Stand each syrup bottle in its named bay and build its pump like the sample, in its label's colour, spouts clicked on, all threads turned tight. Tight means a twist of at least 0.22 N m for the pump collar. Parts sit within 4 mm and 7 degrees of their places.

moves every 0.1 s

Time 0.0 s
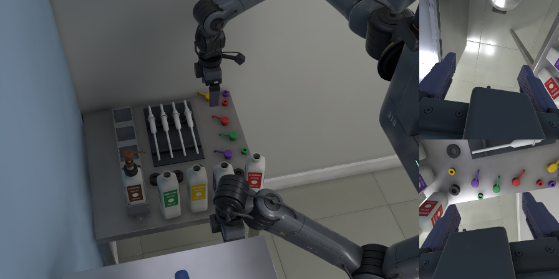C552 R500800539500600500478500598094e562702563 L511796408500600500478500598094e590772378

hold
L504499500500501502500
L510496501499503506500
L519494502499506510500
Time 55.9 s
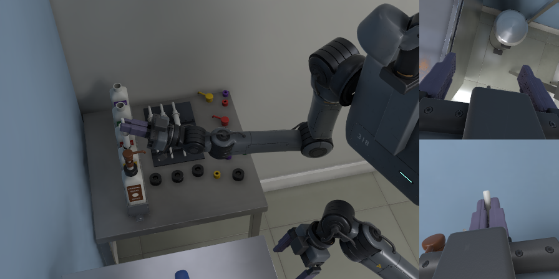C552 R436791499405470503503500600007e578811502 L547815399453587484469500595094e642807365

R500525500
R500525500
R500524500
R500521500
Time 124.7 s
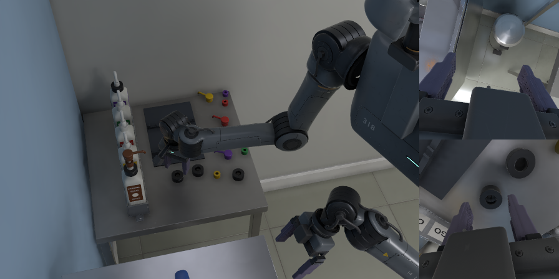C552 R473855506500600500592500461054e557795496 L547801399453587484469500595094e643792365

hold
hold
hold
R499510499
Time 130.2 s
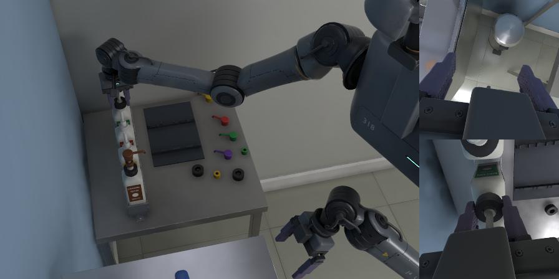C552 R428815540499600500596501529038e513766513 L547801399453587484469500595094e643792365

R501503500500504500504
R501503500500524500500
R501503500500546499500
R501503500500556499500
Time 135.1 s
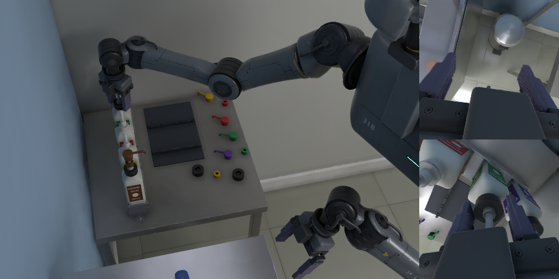C552 R428816541499600500411499546050e512762518 L547801399453587484469500595094e643792365

R500500500500444500500
R500499500500445500500
R500500500500445500500
R500500500500445500500
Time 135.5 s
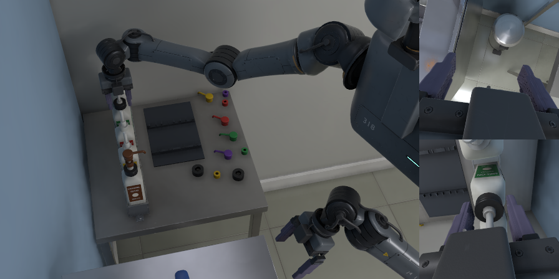C552 R428816541499600500407500463050e509755523 L547801399453587484469500595094e643792365

R500500500500445500500
R500499500500445500500
R500500500500445500500
R500500500500445500500
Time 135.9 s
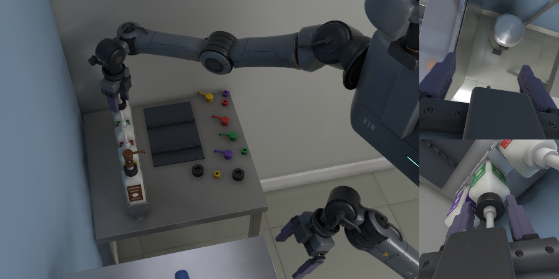C552 R428816541500600500466500406050e506747527 L547801399453587485469500595094e643792365

R500500500500444500500
R500500500500444500500e497493501
R500499500500449500483
R500500499500468500500
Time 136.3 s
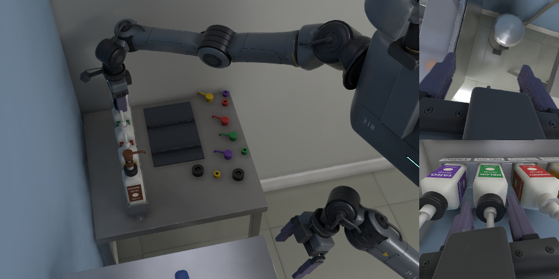C552 R428816541500600500547500412050e505743528 L547801399453587484469500595094e643792365

R499500500500489500500
hold
hold
hold
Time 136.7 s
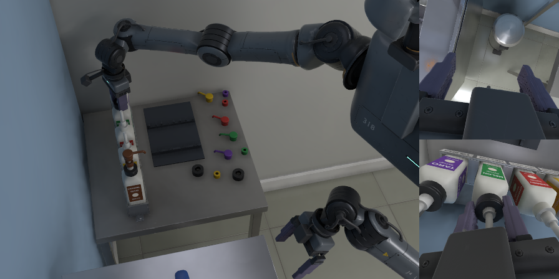C552 R428816541500600500555500417039e504742528 L547801399453587484469500595094e643792365

hold
hold
R500500500500525500492
R500500500500549500500
R500500500500557500500
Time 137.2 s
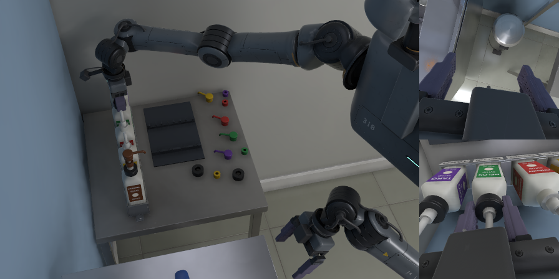C552 R428816541500600500521500402039e505743528 L547801399453587484469500595094e643792365

R500500500500558500500e505513497
R500500500500558500500
R500500500500558500500
R499500500500559500500e506518493
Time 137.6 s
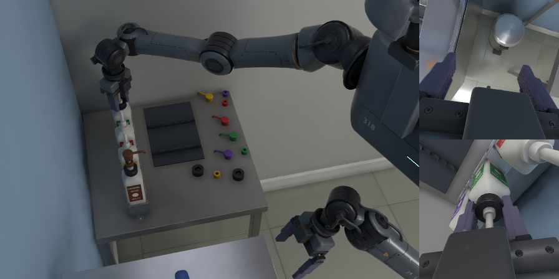C552 R428816541500600500447500415039e507748526 L547801399453587484469500595094e643792365

R499500500500558501500
R500500500500558501500
R499500500500558501500
R499500500500558501500
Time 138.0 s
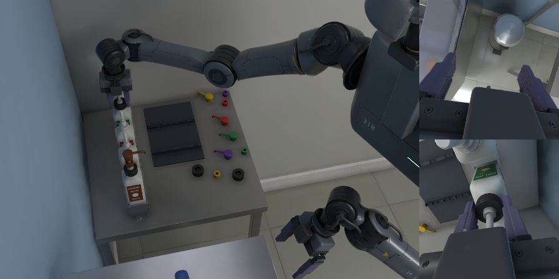C552 R428816541501600500400501499039e509757522 L547801399453587484469500595094e643792365

R499500500500558501500
R499500500500558501500
R499500500500558501500
R499500500501558501500
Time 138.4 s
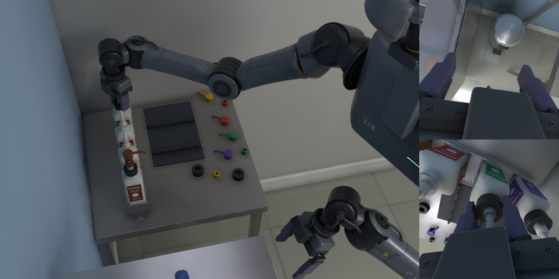C552 R428816541500600499437501578039e512763517 L547801399453587484469500595094e643792365

R498500500501557501500
R499500501501557501500
R499500501501558500500
R499500501501558500500
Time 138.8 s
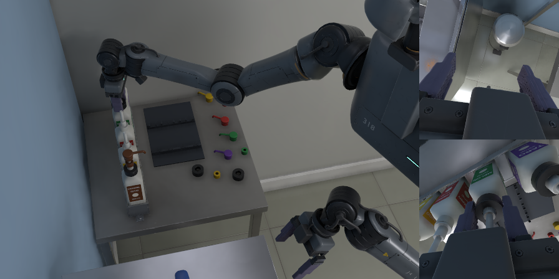C552 R428816541500600499520501598039e514766514 L547801399453587484469500595094e643792365

R500500501501558500500
R500500501501557500500
R500500501501558500500
R500500501501558500500
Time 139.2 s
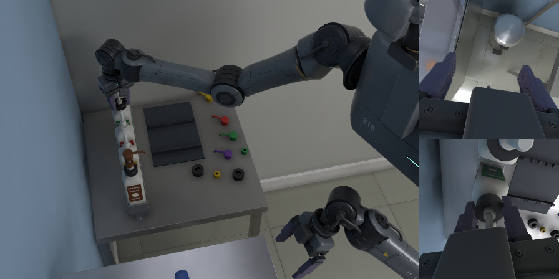C552 R428816541500600500589500546039e513766513 L547801399453587484469500595094e643792365

R500500501501558500500
R500500501500558500500
R500500501500558500500
R500500500500557500500
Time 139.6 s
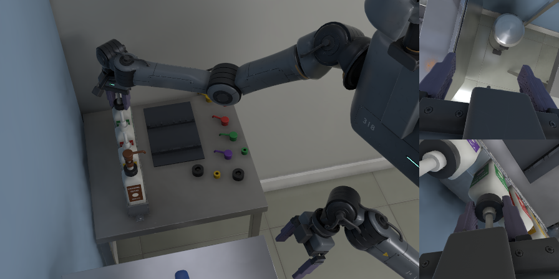C552 R428816541500600500596500471039e510762512 L547801399453587484469500595094e643792365

R500500500500558500500
R499500500500558500500
R499500500500557500500
R500500500500558500500
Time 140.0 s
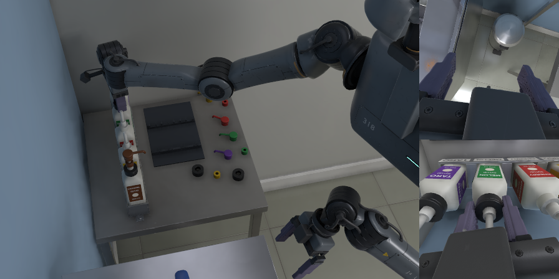C552 R428817541500600500527500404039e504754509 L547801399453587484469500595094e643792365

R500500500500558500500
R500500500500558500500e490480497
R500500500500558500500
R500500500500558500500
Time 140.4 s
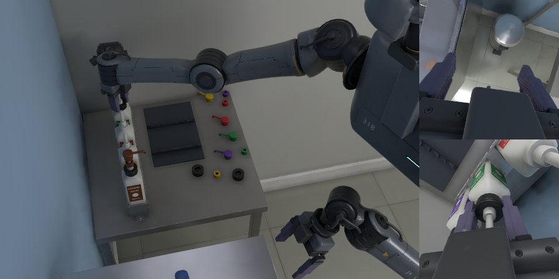C552 R428817541500600500442500418039e499745507 L547801399453587484469500595094e643792365

R499500500500554500511
R499500500500533500500
R500499500500511501500
R500499500500502501500
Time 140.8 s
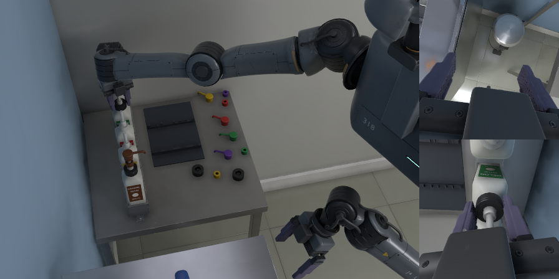C552 R428817541500600500410500457041e497740508 L547801399453587484469500595094e643792365

Re501504499
hold
hold
hold
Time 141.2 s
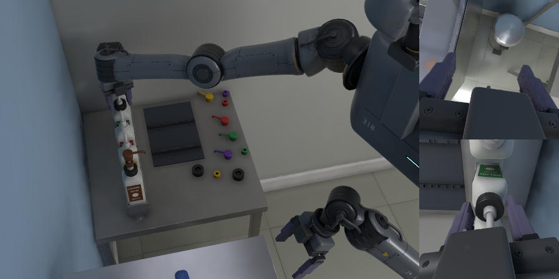C552 R428816541500600500409500458050e498741508 L547801399453587484469500595094e643792365

R500500500500475500500
R500500500500450500500
R500500500500442500500e507517499
R500500500500442500500
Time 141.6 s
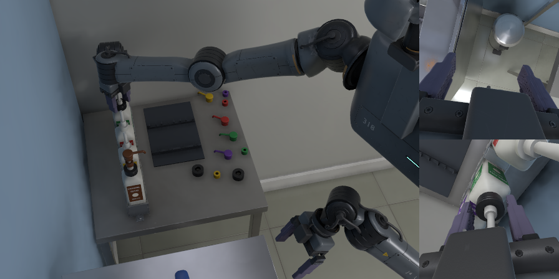C552 R428816541500600500448500414050e499745507 L547801399453587484469500595094e643792365

R500501499500442500500
R500501499500443500500e512522503
R500500500500443500500
R501500500500442500500
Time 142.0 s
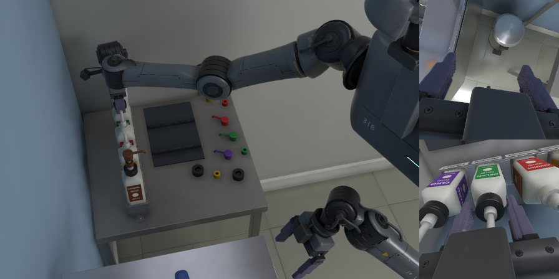C552 R428816541500600500534500406050e504754509 L547801399453587484469500595094e643792365

R500500500500442500500
R500500500500442500500
R500500500500442500500
R500501500499442500500
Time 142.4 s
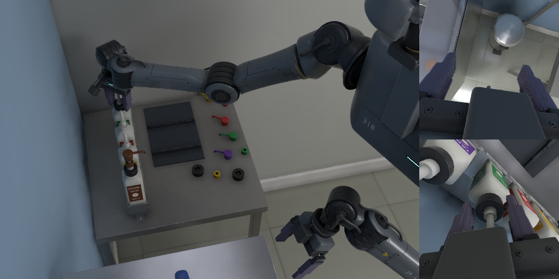C552 R428816541500600501590500457050e510762511 L547801399453587484469500595094e643792365

R499500500499443500500
R499499501500443501500
R500500501500442501500
R500501500500442500500
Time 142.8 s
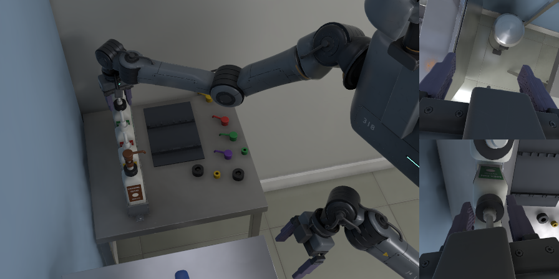C552 R428816541500600500585500553050e513766513 L547801399453587484469500595094e643792365

R500501500500442500500
R500499500500443500500
R500500500500443500500
R500500500500442500500
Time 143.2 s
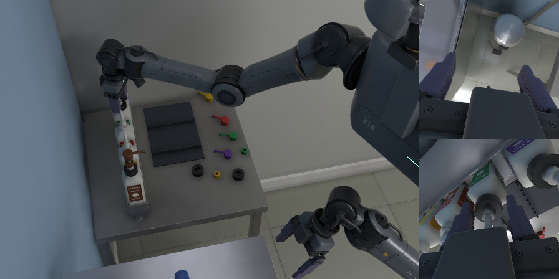C552 R428816541500600500513500599050e514767514 L547801399453587484469500595094e643792365

R500500500500442500500
R500500500500442500500
R499500500500442500500
R499500500500443500500
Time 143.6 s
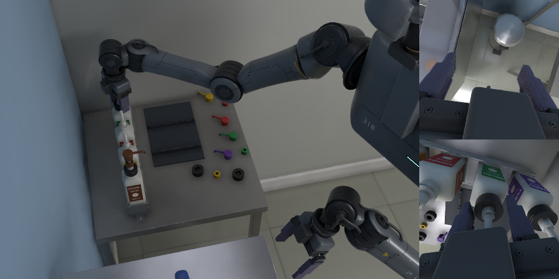C552 R428817541500600500431499572050e513764517 L547801399453587484469500595094e643792365

R500499500500443500500
R501499500500442500500
R500500499500442500500
R499500500500443500500
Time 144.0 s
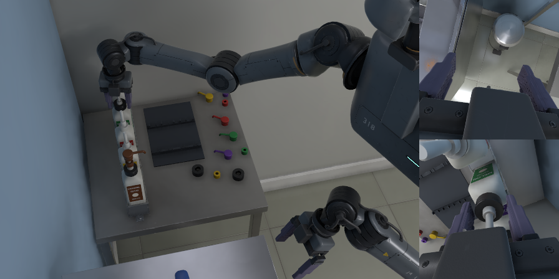C552 R428816541499600500400500492050e510758521 L547801399453587484469500595094e643792365

R500500500500443500500
R500500500500442500500
R500500500500442500500
R500499500500443500500
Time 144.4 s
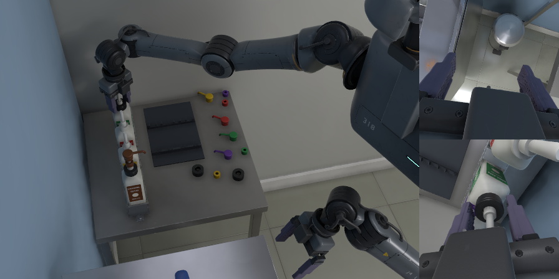C552 R428817541500600500444500417050e507749526 L547801399453587484469500595094e643792365

R500499500500443500500
R500500500500442500500
R500500500500442500500e497491502
R500500500500446500483
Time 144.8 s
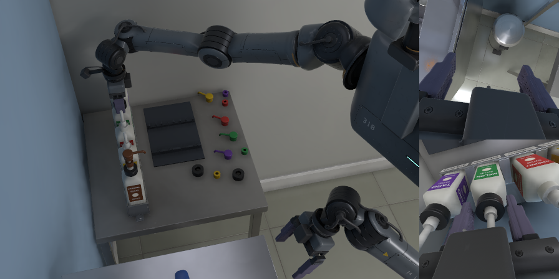C552 R428816541500600500528500404050e505743528 L547801399453587484469500595094e643792365

R500500500500467500500
R500500500500489500500
R500500500
R500500500500500500500
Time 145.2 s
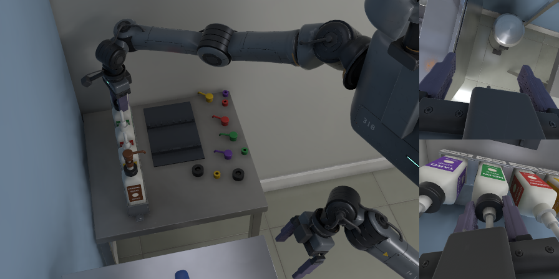C552 R428817541500600500555500416039e504742528 L547801399453587484469500595094e643792365

hold
hold
R500500500500500500492
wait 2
R500500500500525500500
R500500500500549500500e503509498
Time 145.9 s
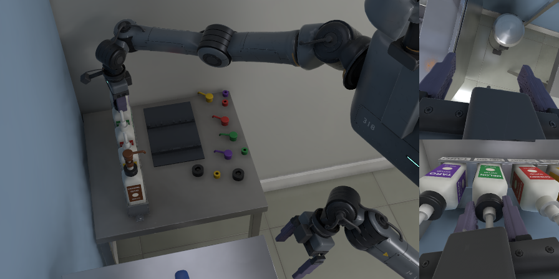C552 R428817541500600500542500409039e505742528 L547801399453587484469500595094e643792365

R499500500500557500500
R499500500500558500500
R500500500500558500500e505514496
R500500500500558501500
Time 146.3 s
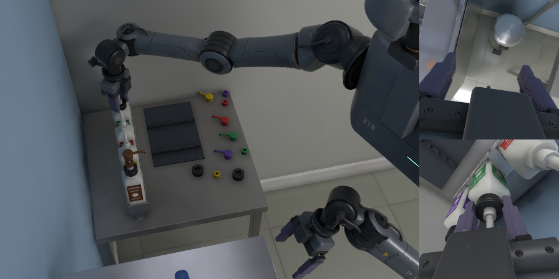C552 R428817541500600500447500415039e506747527 L547801399453587484469500595094e643792365

R500500500500558501500
R499500500500559500500
R499500500500559500500e507520489
R499500500500558501500
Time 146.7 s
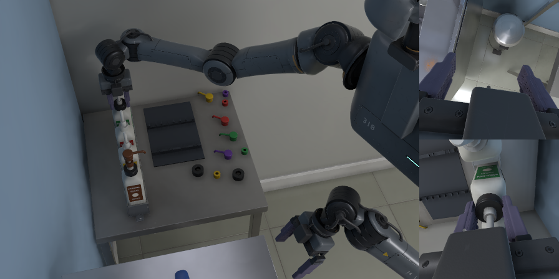C552 R428817541500600500401501489039e509755523 L547801399453587484469500595094e643792365

R500501500500557501500
R499500500500558501500
R499500500500558501500
R499500500500558501500
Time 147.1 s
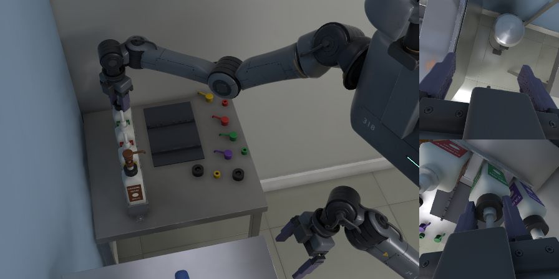C552 R428817541500600500428500570039e512762518 L547801399453587484469500595094e643792365

R499500500500558501500
R499500500500557501500
R499500500500557500500
R499500500501558500500
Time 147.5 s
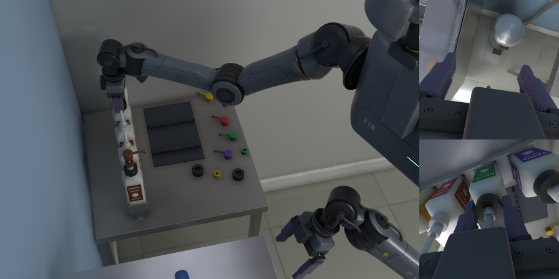C552 R428817541500600500509500600039e514766515 L547801399453587484469500595094e643792365

R499500500501558500500
R499500501501558501500
R500500501500558501500
R500500501500558500500
